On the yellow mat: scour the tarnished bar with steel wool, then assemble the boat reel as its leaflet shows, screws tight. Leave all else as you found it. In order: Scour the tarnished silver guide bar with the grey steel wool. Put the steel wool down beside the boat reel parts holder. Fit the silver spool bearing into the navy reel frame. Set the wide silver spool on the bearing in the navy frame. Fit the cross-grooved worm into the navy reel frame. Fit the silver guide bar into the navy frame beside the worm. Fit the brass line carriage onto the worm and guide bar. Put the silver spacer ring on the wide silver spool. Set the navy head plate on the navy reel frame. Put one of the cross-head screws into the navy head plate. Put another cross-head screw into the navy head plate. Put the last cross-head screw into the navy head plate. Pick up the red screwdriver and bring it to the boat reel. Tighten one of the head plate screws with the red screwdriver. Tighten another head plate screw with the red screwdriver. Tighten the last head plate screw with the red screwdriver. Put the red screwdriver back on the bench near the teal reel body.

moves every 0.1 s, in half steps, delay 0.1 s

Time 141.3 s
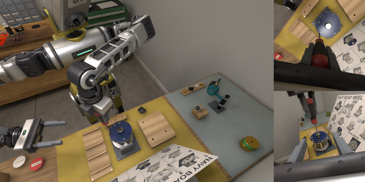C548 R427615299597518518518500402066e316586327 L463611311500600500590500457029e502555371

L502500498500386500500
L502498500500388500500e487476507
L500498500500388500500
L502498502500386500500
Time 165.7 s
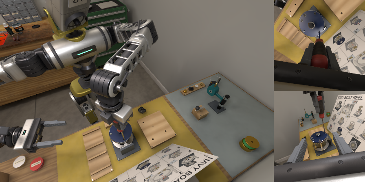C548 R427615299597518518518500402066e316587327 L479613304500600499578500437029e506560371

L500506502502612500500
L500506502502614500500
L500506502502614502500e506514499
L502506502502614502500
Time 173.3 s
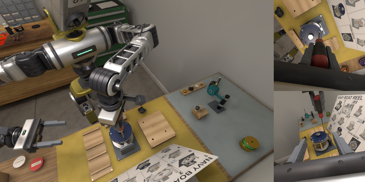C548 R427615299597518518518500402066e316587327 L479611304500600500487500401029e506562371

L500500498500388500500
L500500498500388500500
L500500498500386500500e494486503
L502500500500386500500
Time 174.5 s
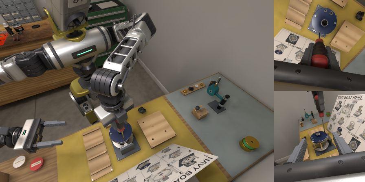C548 R427615299597518518518500402066e316587327 L480611304500600500570500572029e503554372

L500500502500386498500
L500498502500386498500e487480505
L500500502498392500500
L500508502498416500500
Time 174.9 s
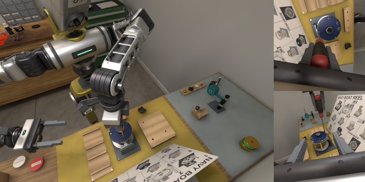C548 R427615299597518518518500402066e316586327 L480611304500600501493499600029e500550373

L500514502500452500500
L500512498500518500500e498504498
L500508498500576500500e506512497
L500508498500606500500e513518495
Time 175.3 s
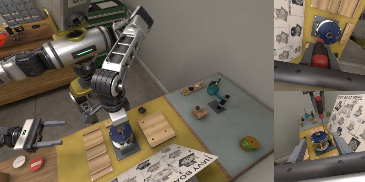C548 R427615299597518518518500402066e316586327 L480613304500600500462500593029e500549373

L500508498500614502500e515520495
L500508498502614502500e513522495
L500508498500614500500e511520493
L498508498500614500500e511520495
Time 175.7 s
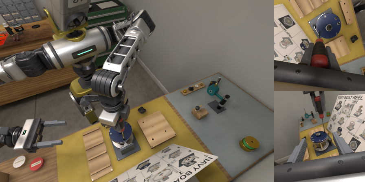C548 R427615299597518518518500402066e316587327 L480613304500600500539500592029e502552372

L498508498500614500500e511520495
L498508498502614502500e509520495
L500508498502616502500e510520497
L498508500500616502500e510520497
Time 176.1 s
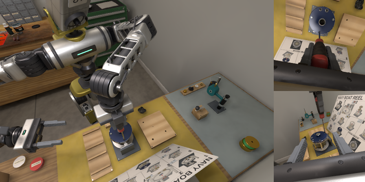C548 R427615299597518518518500402066e316586327 L479613304501600500594499535029e504556372

L498508500500614502500e508518497
L498508500500614500500e508516497
L498508500502614500500e508518499
L498508500502614502500e506516499
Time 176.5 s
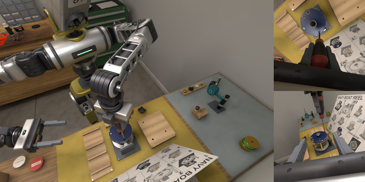C548 R427615299597518518518500402066e316586327 L479613304500600500589499455029e505559371

L500508502502614502500
L500508502500614502500
L500506502500614500500e508516499
L500508502502614500500
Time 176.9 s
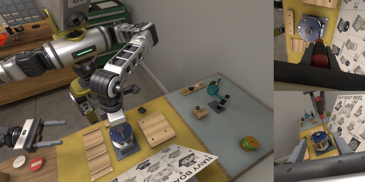C548 R427615299597518518518500402066e316587327 L479613304500600500528499404029e506562371

L500508502502614500500e504512498
L502506502502614502500e506510501
L502506502502616502500
L502508502502616500500
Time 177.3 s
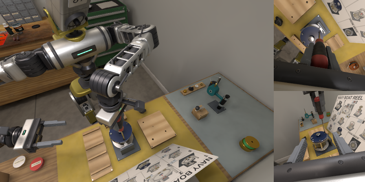C548 R427615299597518518518500402066e316586327 L479613305500600500449500414029e507563371

L502508500500606500500e504510498
L502506500500568500500
hold
L500506500500506500500
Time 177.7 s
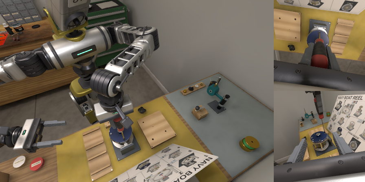C548 R427615299597518518518500402066e316586327 L479613305500600500406500466029e508565371

hold
L500506500502498502500
L500498498502482502500
L500490500500460500500
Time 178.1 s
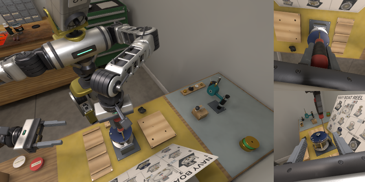C548 R427615299597518518518500402066e316586327 L479613305500600500406500466029e508565371

L498488500500430500500
L498492500500402500500e496486504
L498498498500388500500e494486501
L500500498500386500500
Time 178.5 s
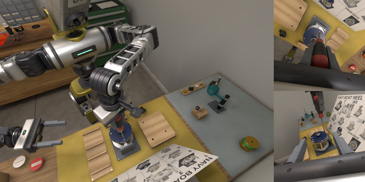C548 R427615299597518518518500402066e316586327 L479611305500600500440500420029e507564371

L500500498500388500500e496490502
L500500498500388500500
L500498498500386500500
L500500498500386500500e494486501
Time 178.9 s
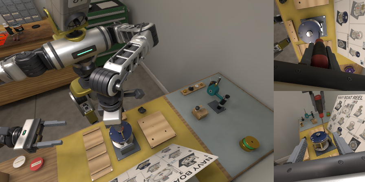C548 R427615299597518518518500402066e316586327 L479612304500600500518500402029e506561371

L500500498500386500500
L500500500500386500500
L502500500500386500500e494486501
L504500500500386500500
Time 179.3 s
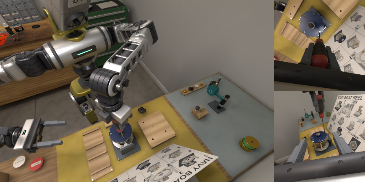C548 R427615299597518518518500402066e316586327 L479612304500600500585500447029e505559371

L502498500500386500500
L502500500500388500500e492484501
L502500500500388500500
L500498500500386500500
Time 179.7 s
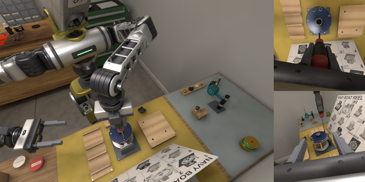C548 R427615299597518518518500402066e316586327 L479612304500600500596500527029e504556372

L502500502500386500500e492484503
L502498500500386500500
L500498502500386500500
L500500502500386500500e488480503
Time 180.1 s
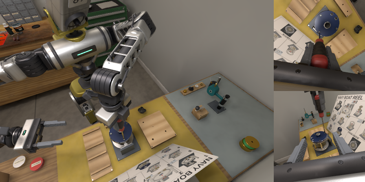C548 R427615299597518518518500402066e316587327 L480611304500600500544500590029e502553372

L500500502500388500500
L500500502500392500500
L500508502500416498500
L500514500500452500500
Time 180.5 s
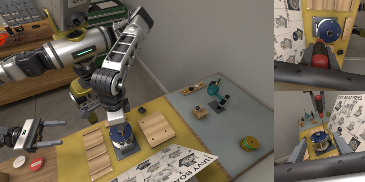C548 R427615299597518518518500402066e316586327 L480612304500600500467500594029e500550373

L500512498500516500500e500504498
L500508498500576500500e506510499
L500508498500606500500e512516497
L500508498500614502500e514520497
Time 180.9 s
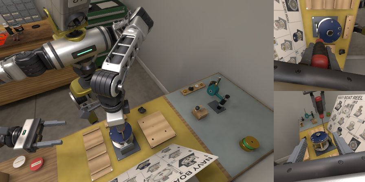C548 R427615299597517518518500402066e316586327 L479613304501600500489500599029e500550373

L500508498500614502500e514520497
L500508498500614500500e513522495
L498508498500614500500e511520495
L498508498500614500500e511520495
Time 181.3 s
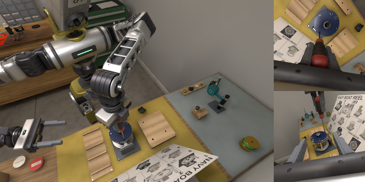C548 R427615299597518518518500402066e316587327 L479613304501600500565500576029e503553372

L498508498502614502500e509520495
L500508498502614502500e510518499
L498508500500614502500e510518497
L498508500500614502500e510518497
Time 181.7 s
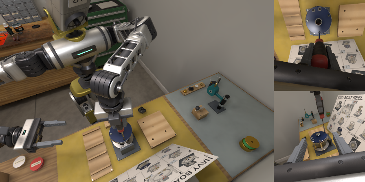C548 R427615299597518518518500402066e316586327 L479613304500600500600500504029e504557371

L498508500500614502500e509518495
L498506500502614502500e506518497
L498508502500614500500
L498508502500614500500
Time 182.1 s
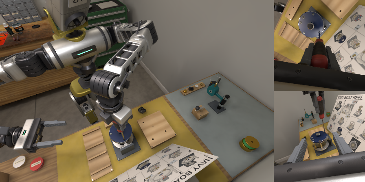C548 R427615299597518518518500402066e316586327 L479613304500600500571500430029e505560371

L500508502502614502500e506514499
L500506500502614502500e504510498
L500508502502614502500
L500508502500614500500
